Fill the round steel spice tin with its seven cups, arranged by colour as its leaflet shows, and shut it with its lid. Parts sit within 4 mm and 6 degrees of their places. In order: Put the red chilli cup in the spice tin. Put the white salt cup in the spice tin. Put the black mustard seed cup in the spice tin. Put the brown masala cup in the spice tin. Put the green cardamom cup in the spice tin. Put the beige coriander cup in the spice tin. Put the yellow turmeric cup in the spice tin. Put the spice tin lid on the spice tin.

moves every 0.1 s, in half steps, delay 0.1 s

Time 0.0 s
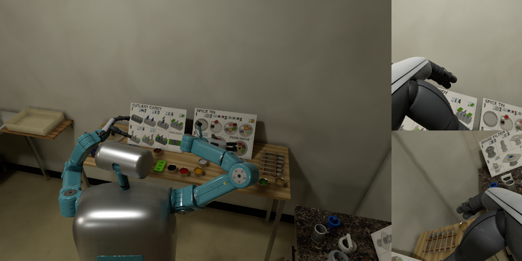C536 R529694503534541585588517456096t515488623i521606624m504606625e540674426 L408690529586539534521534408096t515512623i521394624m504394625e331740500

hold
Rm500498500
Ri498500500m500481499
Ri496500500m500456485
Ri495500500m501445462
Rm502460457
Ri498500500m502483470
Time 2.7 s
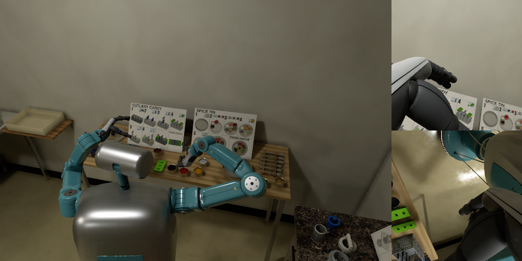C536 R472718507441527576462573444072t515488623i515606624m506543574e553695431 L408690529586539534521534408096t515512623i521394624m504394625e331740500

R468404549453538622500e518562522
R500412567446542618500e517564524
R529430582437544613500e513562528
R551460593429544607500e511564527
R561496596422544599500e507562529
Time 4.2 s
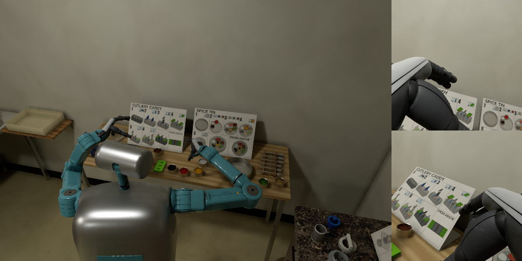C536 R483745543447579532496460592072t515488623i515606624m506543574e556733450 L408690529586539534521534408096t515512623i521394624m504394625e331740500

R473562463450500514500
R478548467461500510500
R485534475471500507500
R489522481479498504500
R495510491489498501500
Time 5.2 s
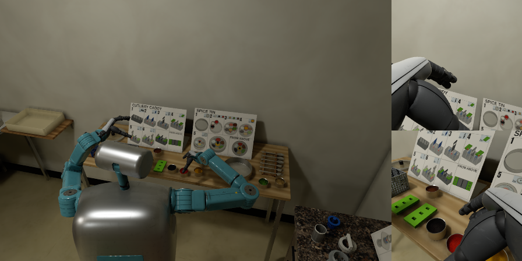C536 R476760532439579499498500600072t515488623i515606624m506543574e554738454 L408690529586539534521534408096t515512623i521394624m504394625e331740500

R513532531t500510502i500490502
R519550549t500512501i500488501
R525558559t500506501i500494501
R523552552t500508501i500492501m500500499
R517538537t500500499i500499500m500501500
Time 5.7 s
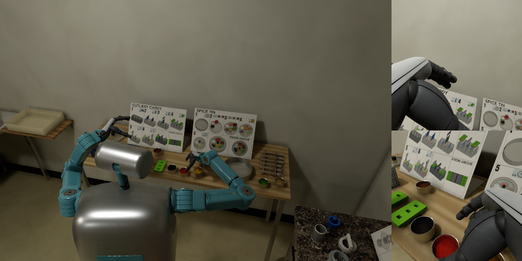C536 R481771543438579498498500600054t515499625i516594626m506543574e551745458 L408690529586539534521534408096t515512623i521394624m504394625e331740500

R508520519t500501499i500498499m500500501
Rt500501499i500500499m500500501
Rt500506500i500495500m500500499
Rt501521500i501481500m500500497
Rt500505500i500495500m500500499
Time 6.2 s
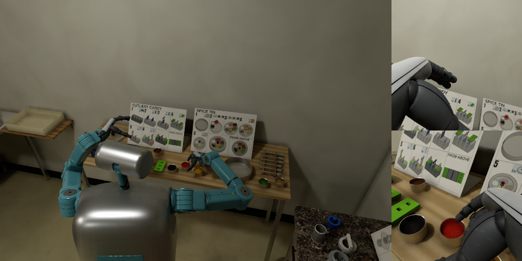C536 R482774547439579499498500600045t515505624i516587626m506544574e549748460 L408690529586539534521534408096t515512623i521394624m504394625e331740500

R502500504t499495500i499506500m500500501
R503500518t499490500
R507500536
R511502560
R509506574
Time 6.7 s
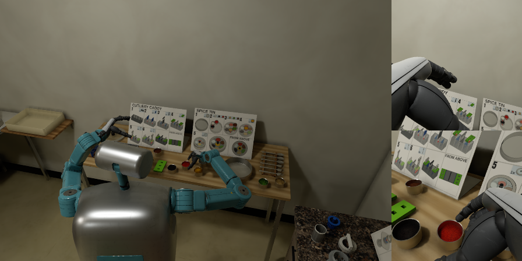C536 R483774552439579499498500600047t515505625i515589626m506544574e547749463 L408690529586539534521534408096t515512623i521394624m504394625e331740500

R493528556
R475550528
R472554509
R480542502t500501500
R490530500t500507500i500494500
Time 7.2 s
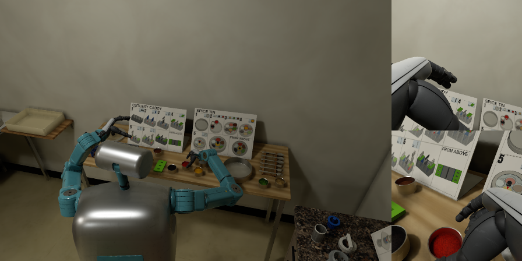C536 R479784562438579498498500600047t515505625i515589626m506544574e538756472 L408690529586539534521534408096t515512623i521394624m504394625e331740500

R496520499t500510500i500491500
R500510500t500510500i500491500
R500504500t500499500i500501500
Rt500502500i500498500m500500499
Rt500507499i501493499m500500497
R500496500t501511499i501489499
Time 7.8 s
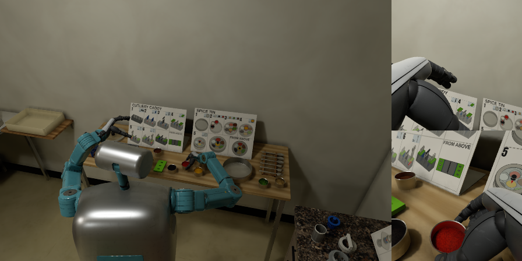C536 R479787562439579499498500600037t515511625i515583626m506544574e537758472 L408690529586539534521534408096t515512623i521394624m504394625e331740500

R503476500500502500500m500500497
R508454499500506500500t501513499i501488499m500500497
R523442493500518500500m500500497e528470487
R538440487500530500500m500500497
R548444485500536500500m500500497
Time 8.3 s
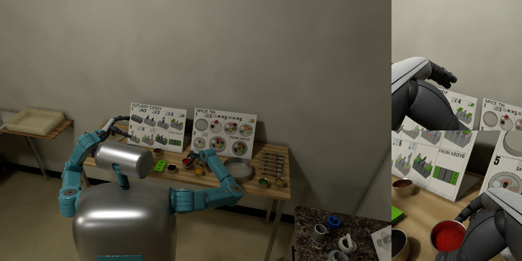C536 R481780562439579503504500600034t515514625i515581626m506544569e540754471 L408690529586539534521534408096t515512623i521394624m504394625e331740500

R551450485499536502500
R551460485499538502500m500500497
R553470486500538500500
R554480487500538500500
R556490488500538500500m500501498
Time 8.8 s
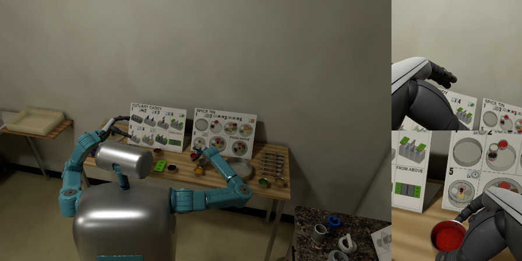C536 R494768559443579523538500593034t515514625i515581626m506544565e548747462 L408690529586539534521534408096t515512623i521394624m504394625e331740500

R554496490500538500500
R554498490500538500500
R557500490500538500500
R559500491500538500500
R557500490498538499500
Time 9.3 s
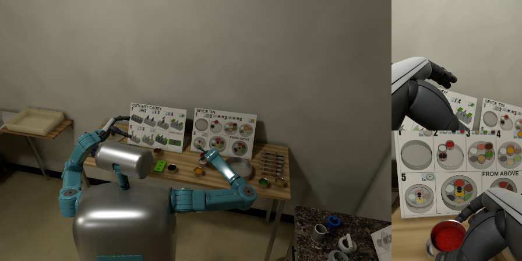C536 R510766557454579542568500574035t515514625i515581626m506545563e552743456 L408690529586539534521534408096t515512623i521394624m504394625e331740500

R559502491498538499500
R559504491500538500500
R557504490500538500500
R557504490500538500500e501494498
R557506490500538500500
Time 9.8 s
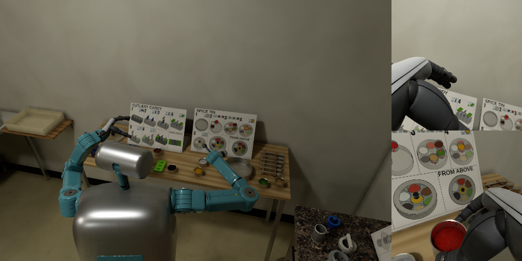C536 R526767555471579555589500546035t515514625i515581626m506545563e553742454 L408690529586539534521534408096t515512623i521394624m504394625e331740500

R556506488498538499500
R551508487498536499500
R543506491500528500500
R531506494500520500500
R517502495500512500500
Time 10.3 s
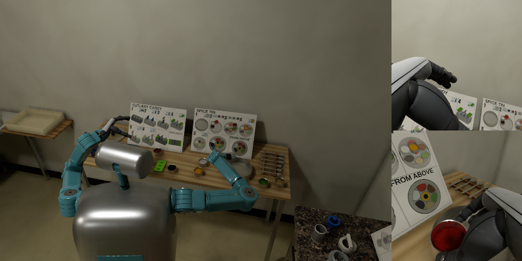C536 R541768552490579561599500516034t515514625i515581626m506545563e553742454 L408690529586539534521534408096t515512623i521394624m504394625e331740500

hold
R500500500
hold
hold
hold
R517502511
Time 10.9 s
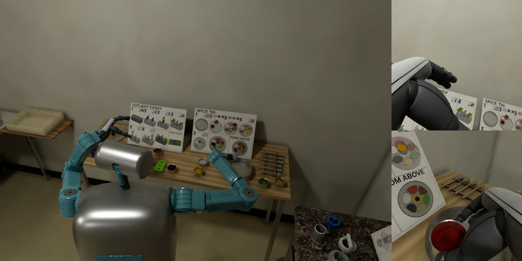C536 R543769552493579561599500510034t515514625i515581626m506545563e552743455 L408690529586539534521534408096t515512623i521394624m504394625e331740500

R538504523
R561508536498500499500
R571510542
R565512537
R548512526
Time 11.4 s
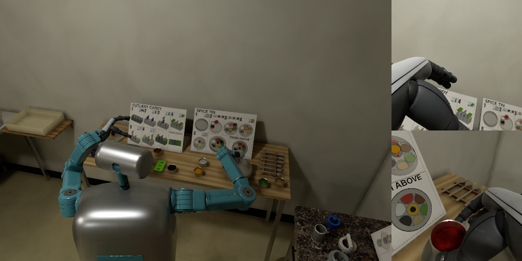C536 R556771560493579560599500510034t515514625i515581626m506545563e551744457 L408690529586539534521534408096t515512623i521394624m504394625e331740500

R526516516
R509522505
R500528500
R500528500
R500526500
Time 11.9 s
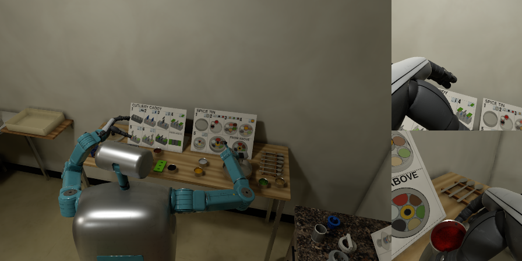C536 R561776562494579561599500510034t515514625i515581626m506545563e550747459 L408690529586539534521534408096t515512623i521394624m504394625e331740500

R500524500e501502496
R500526500
R500524500
R498524499
R501518498
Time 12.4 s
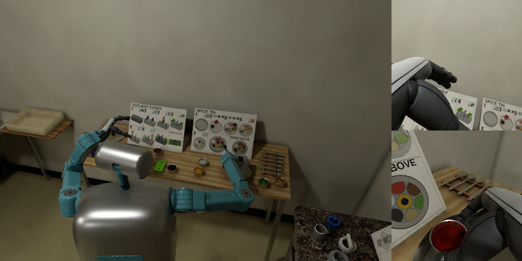C536 R561783563494579561599500510034t515514625i515581626m506545563e549748458 L408690529586539534521534408096t515512623i521394624m504394625e331740500

R500516500
R500514500
hold
hold
hold
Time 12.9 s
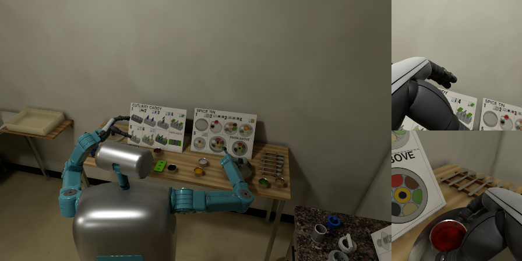C536 R561786562494579561599500510034t515514625i515581626m506545563e549750458 L408690529586539534521534408096t515512623i521394624m504394625e331740500

R500500500t501506499i500494499
Rt501500500i500499500
Rt500499500i500501500
Rt499499500i500502500
Rt499498500i500502500
Rt500498500i500502500
R500488500
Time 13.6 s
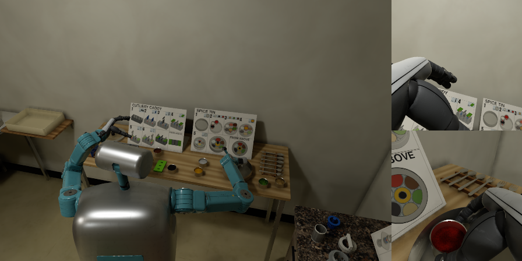C536 R561786562494579561599500510039t515511625i515583625m506545563e549750458 L408690529586539534521534408096t515512623i521394624m504394625e331740500

R500466500t500498500m500499505
R496440499500496500500t500494500i500505500m500499506
R487420500500492500500m500500506
R466424501500486500500m500500506
R430448500500480500500m500499505
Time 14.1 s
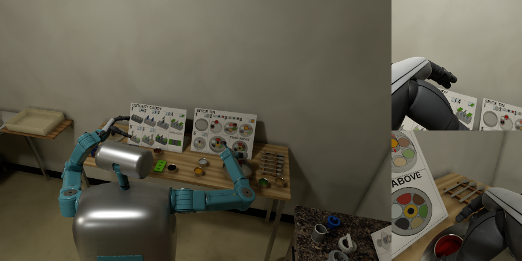C536 R559773562491579561599500514046t515505625i515588626m506544569e550746458 L408690529586539534521534408096t515512623i521394624m504394625e331740500

R406472501500476500500e501494506
R395490500500476500500m500500502
R392500500500476500500
R392506500499476502500
R393514501499476502500
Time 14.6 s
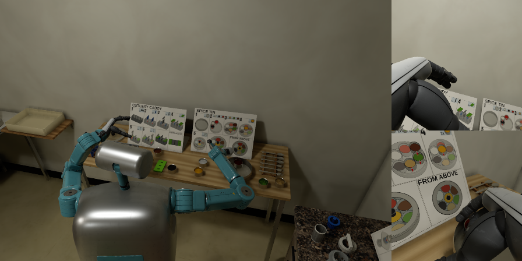C536 R533768562479579558594499535047t515504625i515589625m506544574e550746460 L408690529586539534521534408096t515512623i521394624m504394625e331740500

R396522501500476500500
R409526501502478501500e483522517
R433524500502484501500
R459516500500490500500
hold
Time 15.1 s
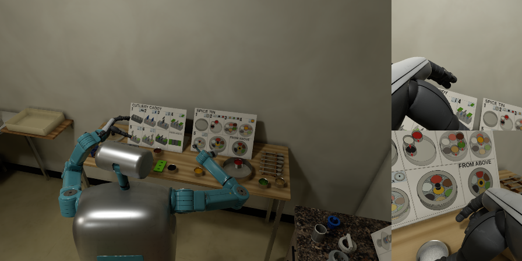C536 R510773562469579553586499551047t515504625i515589625m506544574e545753465 L408690529586539534521534408096t515512623i521394624m504394625e331740500

hold
hold
hold
R494522511
R488542521
R486550527500500503500
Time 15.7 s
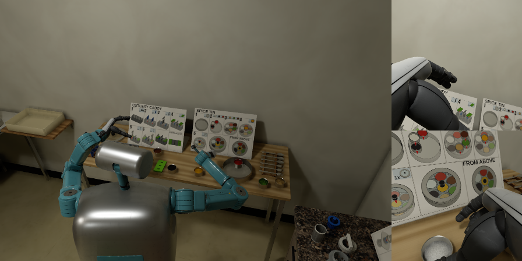C536 R508775563468579553586500552047t515504625i515589625m506544574e543754466 L408690529586539534521534408096t515512623i521394624m504394625e331740500

R488548524t500501500i500498500
R492540514t500507500i500492500
R495528506t500510500i500489500
R499514502t500510500i500490500
Rt500508500i500495500
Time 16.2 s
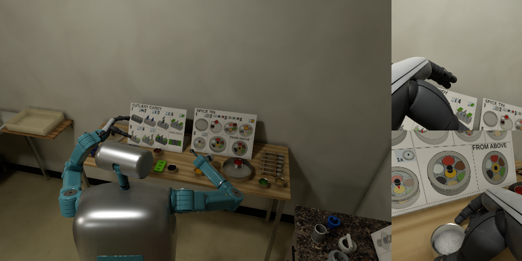C536 R505786568467579553585501552038t515510625i515582626m506544574e539760468 L408690529586539534521534408096t515512623i521394624m504394625e331740500

R500502500t500501500
Rt500505499i501492499m500500497
R500498500t500509499i501488499
R500476500500498500500t500510499m500500497
R504448501500496500500t500513499i501487498m500500497
R518420499500484500500m500500497e528452497
